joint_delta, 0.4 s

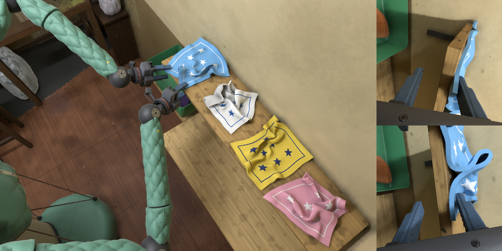R joints 53 28 -56 106 9 -59 -39, 916 3 1101, 90 30 -31, 29 10 95, 51. L joints 105 40 -123 112 6 -52 19, 906 122 1101, 93 -20 -31, 30 -6 95, 50. Torso joints 743. Base. Camera 595 -554 2079, 23 37 -90, 83 -55 -2

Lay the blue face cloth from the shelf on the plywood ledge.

R490514502529498486504499 L502512499519501493496499 B500500500
